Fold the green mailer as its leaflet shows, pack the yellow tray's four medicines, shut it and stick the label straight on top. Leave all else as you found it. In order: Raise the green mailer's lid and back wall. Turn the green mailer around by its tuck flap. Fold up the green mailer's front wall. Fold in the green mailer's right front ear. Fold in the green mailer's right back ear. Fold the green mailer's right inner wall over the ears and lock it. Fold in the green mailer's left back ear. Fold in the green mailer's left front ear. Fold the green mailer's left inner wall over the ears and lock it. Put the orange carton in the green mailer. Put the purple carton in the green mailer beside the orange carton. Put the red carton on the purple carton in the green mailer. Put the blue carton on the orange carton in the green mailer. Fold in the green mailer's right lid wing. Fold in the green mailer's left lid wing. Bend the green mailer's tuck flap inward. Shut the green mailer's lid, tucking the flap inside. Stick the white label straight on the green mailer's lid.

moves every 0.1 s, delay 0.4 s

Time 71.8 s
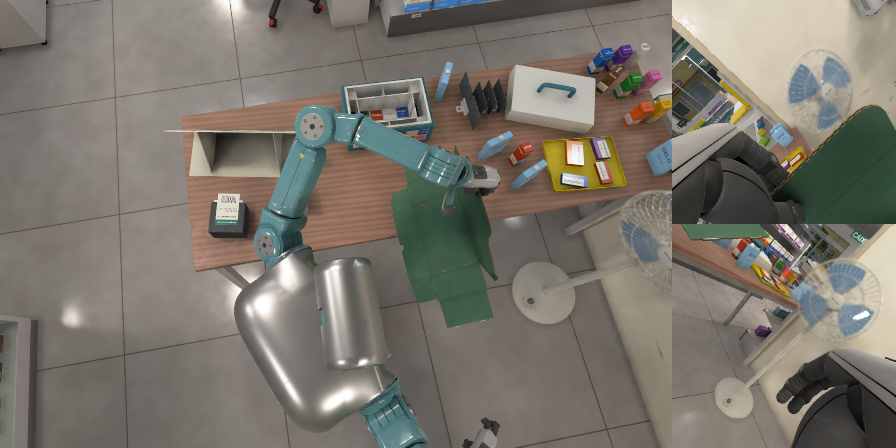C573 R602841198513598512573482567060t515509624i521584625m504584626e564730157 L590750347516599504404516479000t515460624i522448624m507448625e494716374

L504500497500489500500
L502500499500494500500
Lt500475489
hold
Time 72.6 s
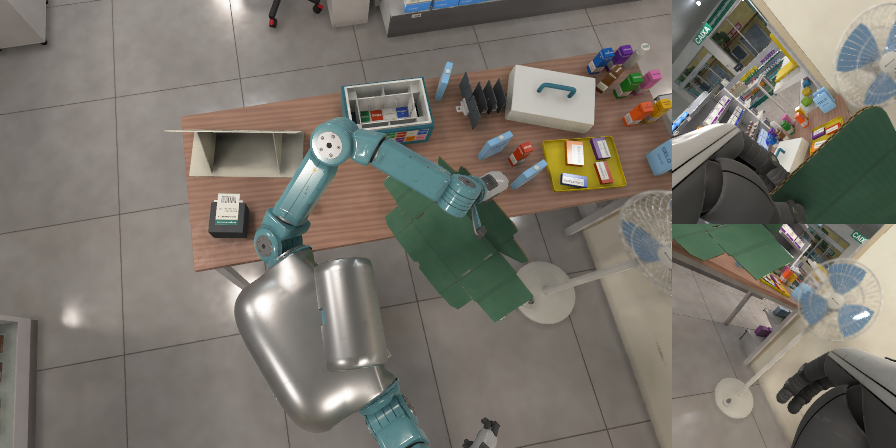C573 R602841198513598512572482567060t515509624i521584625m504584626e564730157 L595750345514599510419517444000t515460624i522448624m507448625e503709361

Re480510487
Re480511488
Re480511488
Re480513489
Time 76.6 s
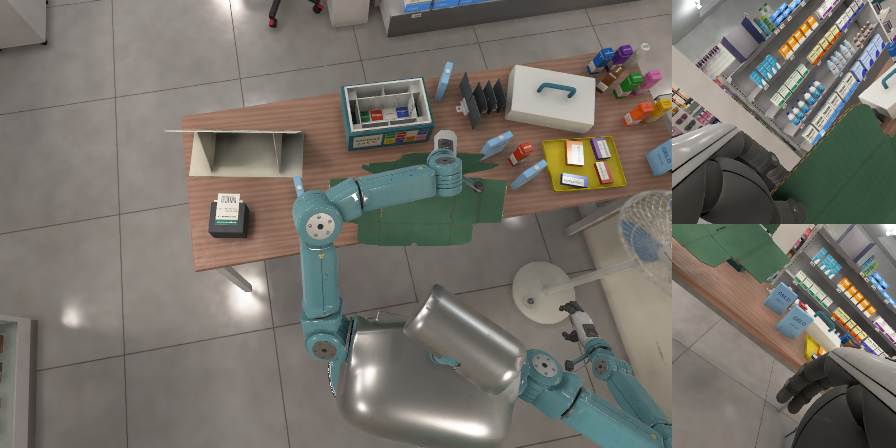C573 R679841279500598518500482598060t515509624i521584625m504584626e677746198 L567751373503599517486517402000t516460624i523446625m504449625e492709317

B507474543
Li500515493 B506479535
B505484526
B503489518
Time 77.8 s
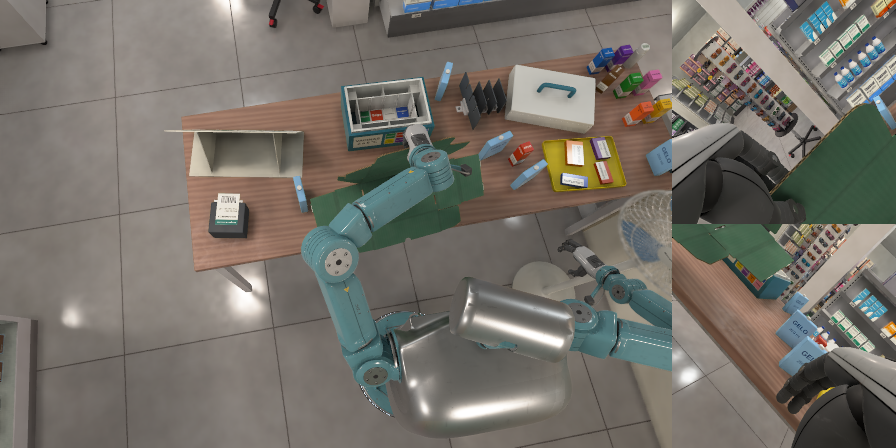C573 R688840323495598517469482593060t515509624i521584625m504584626e711746245 L551751376497599517518517403000t516460624i523447625m504448625e499709299

L502507499499501500500
L506515498498502500500
L508523497496503499500
L510527497495504499500
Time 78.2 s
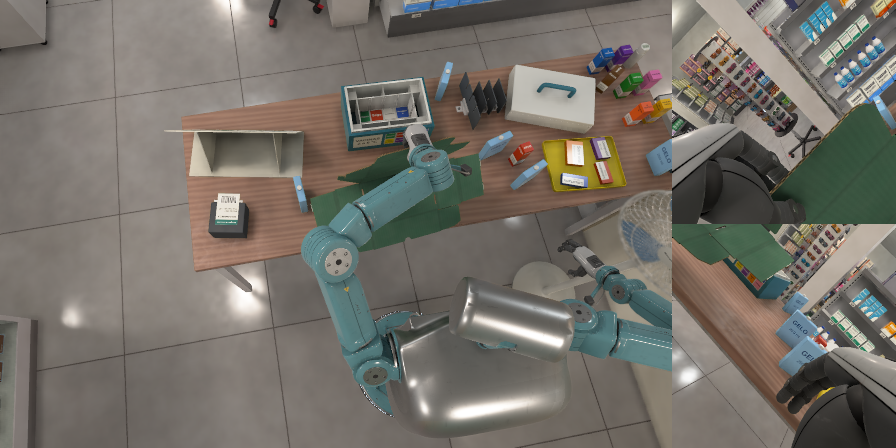C573 R688841323495598517469482593060t515509624i521584625m504584626e711746245 L551751377497599517518517403000t516460624i523447625m504448625e499709299

L511530497495505499500
L512531496496505499500e503509509
L510531496496504499500e503508508
L509531497496503500500
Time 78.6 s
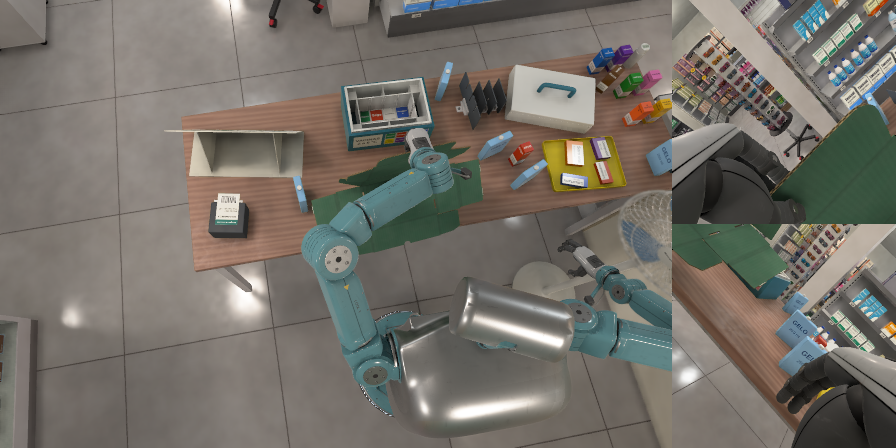C573 R688841323495598517469482593060t515509624i521584625m504584626e711746245 L553756376498599514516514402000t516460624i523447625m504448625e498711301

L506531499496503500500
L502533500496502499500
L500533502496500499500m501512493
L499533503e503512509
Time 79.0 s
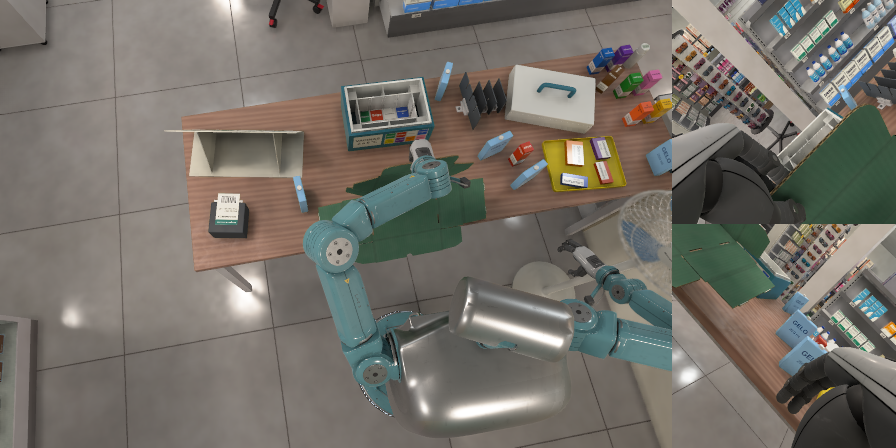C573 R688841323495598517469482593060t515509624i521584625m504584626e711746245 L558770374499600507509507401000t516460624i523447625m504448625e499715305

L499532506498500500500
L499531508
L498530512502500500500
L497528514504500500500
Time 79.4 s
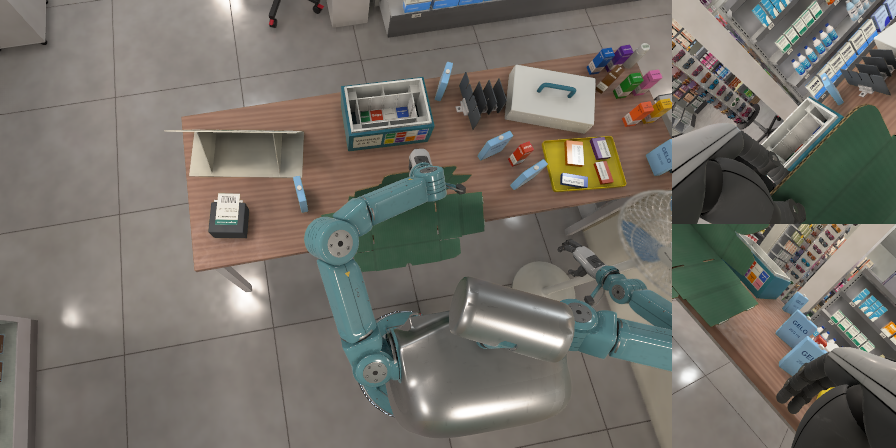C573 R688841323495598517469482593060t515509624i521584625m504584626e711746245 L559784374500600502507501400000t516460624i523447625m505448625e500721310

L497524513505500500500
L498519512504500500500e498520508
L499513510503500500500e498518507
L498508508
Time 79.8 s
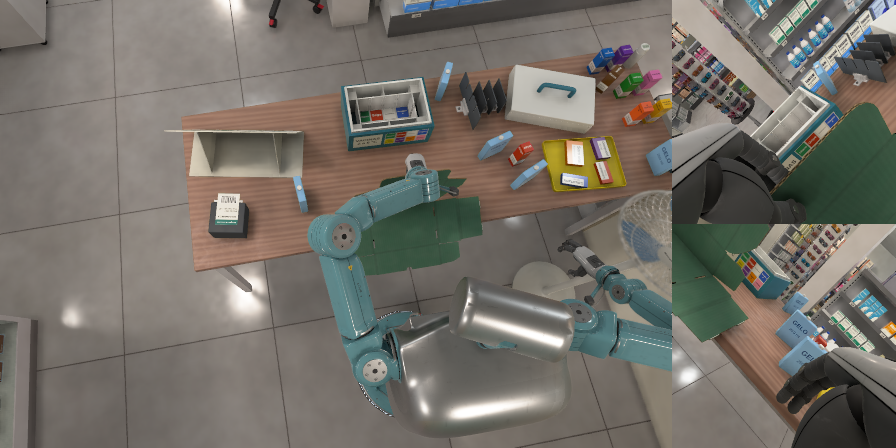C573 R688841323495598517469482593060t515509624i521584625m504584626e711746245 L559797377500600501507501400000t516460624i523447625m506448625e501728314

L499503504
hold
L500501500
Lt501477490m499513493
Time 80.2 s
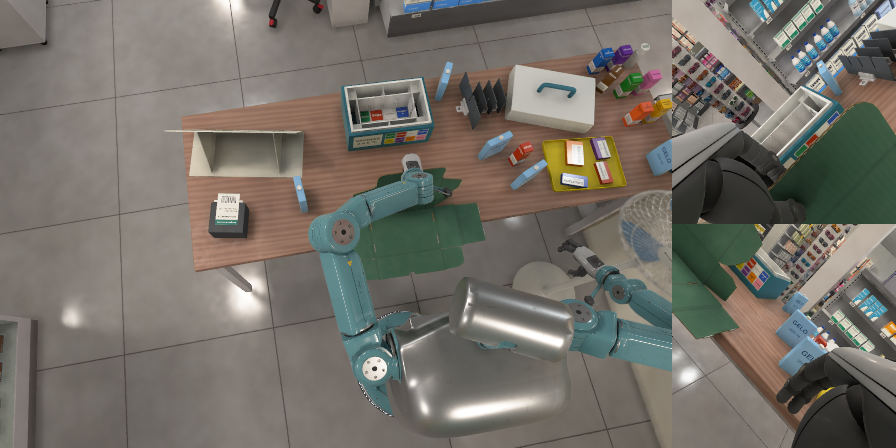C573 R688841323495598517469482593060t515509624i521584625m504584626e711746245 L558805383500600506507506400000t516460624i523447625m506448625e501735317

Lt501482493i498510496m499511494
Lt500494498i499503499m500503498
Lt500501500i500499500m502500500
Lt500501500i500499500m501499500
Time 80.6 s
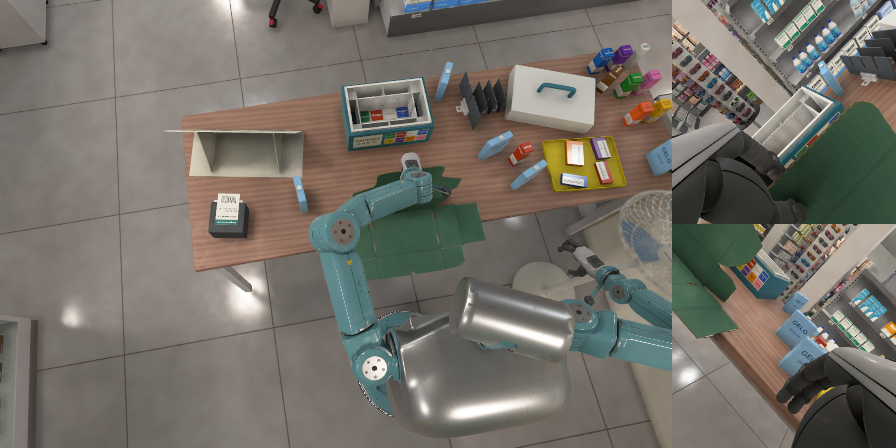C573 R688841323495598517469482593060t515509624i521584625m504584626e711746245 L558806384500600507507507400000t516459624i523447625m506448625e501736318

Lt500502500i500499500m501499500
Lt500502500i500498500m501498500
Lt500506500i500494500m501493500
Lt499512500i500488500m499487500
Lt499516500i499484500m498485500
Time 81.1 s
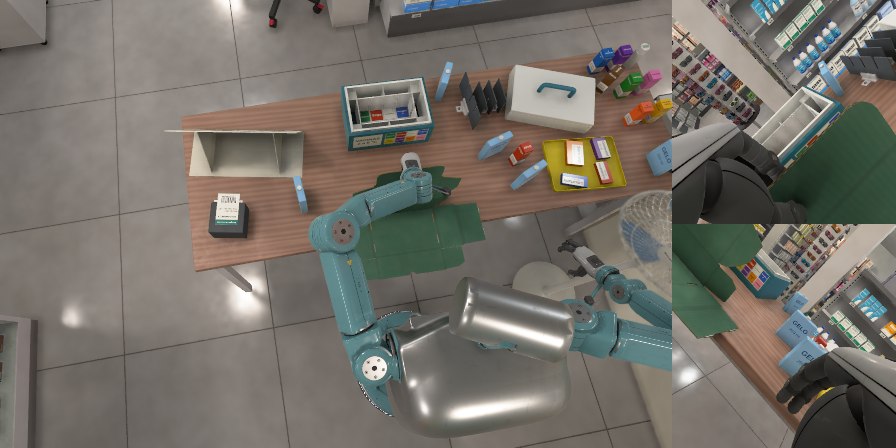C573 R688841323495598517469482593060t515509624i521584625m504584626e711746245 L558806384500600507507507400001t516461624i523445625m506446626e501736318

Lt499518500i499482500m498484500
Lt500513500i499487500m499486500
Li499493500m499491500
hold
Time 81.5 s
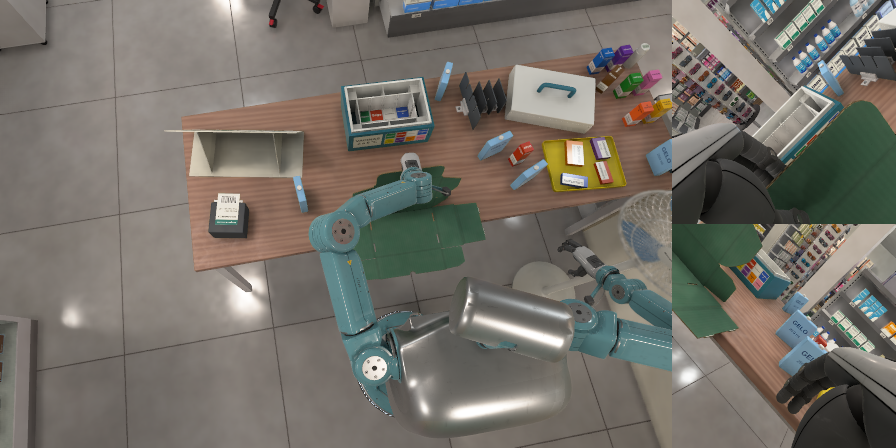C573 R688841323495598517469482593060t515509624i521584625m504584626e711746245 L558806384500600507507507400018t516470624i523436625m506437625e501736318

hold
hold
hold
hold
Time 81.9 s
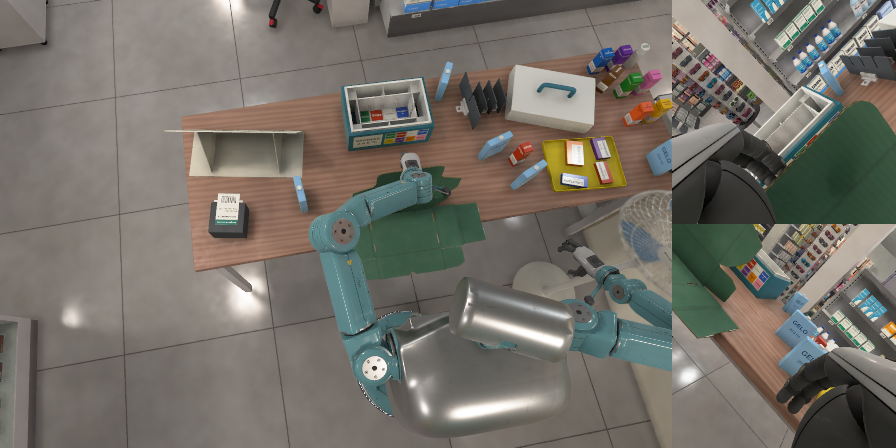C573 R688841323495598517469482593060t515509624i521584625m504584626e711746245 L558806384500600507507507400048t515485624i522421625m504421626e501736318

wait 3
L500499500
L500495499
L500489499
L500483498
L500478498
L501477497
L500477497
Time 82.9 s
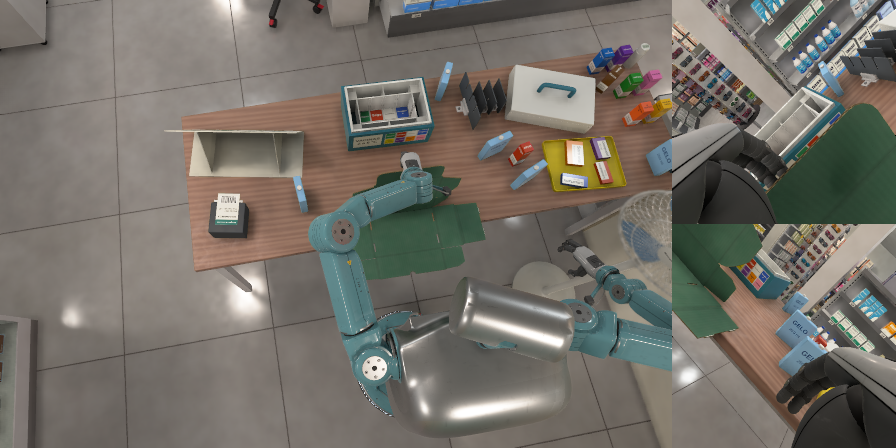C573 R688841323495598517469482593060t515509624i521584625m504584626e711746245 L558805383500600507507507400050t515485624i521421625m504421626e501736317

L500481498e501488495
L500486499
L501492499
hold
